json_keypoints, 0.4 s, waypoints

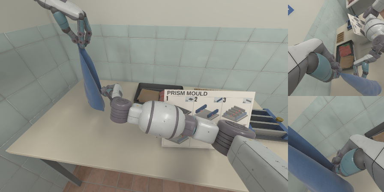R 702 294 187, 33 88 -35, 94 -35 0, 0, tips 20 52 154, 33 63 155, 6 60 154. L 687 317 452, 13 0 -99, -33 94 -5, 0, tips 17 -50 153, 32 -58 154, 6 -64 156. Base. Head 6 40. Camera 211 8 588, 76 7 -64, 10 -100 0
{"right": {"points": [662.6, 188.6, 228.9, 692.9, 297.5, 187.5, 711.6, 290.4, 187.4], "thumb": [19.7, 51.6, 153.8], "index": [33.0, 62.9, 155.1], "middle": [6.3, 60.2, 153.7]}, "left": {"points": [671.2, 317.2, 571.3, 684.0, 326.2, 451.9, 690.6, 307.4, 452.9], "thumb": [17.4, -50.0, 153.3], "index": [32.0, -58.4, 153.6], "middle": [5.7, -63.7, 156.2]}, "base": [0.0, 0.0, 0.000], "head": [0.098, 0.699]}

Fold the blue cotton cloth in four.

{"right": {"points": [662.8, 188.3, 229.0, 693.1, 297.2, 187.6, 711.9, 290.2, 187.5], "thumb": [24.8, 82.1, 140.9], "index": [28.3, 43.2, 147.0], "middle": [6.9, 52.1, 149.3]}, "left": {"points": [670.5, 316.8, 571.0, 683.1, 326.2, 451.6, 690.0, 306.8, 452.6], "thumb": [24.4, -78.6, 141.9], "index": [28.1, -43.6, 146.5], "middle": [6.7, -52.0, 150.4]}, "base": [-0.2, 0.1, 0.000]}
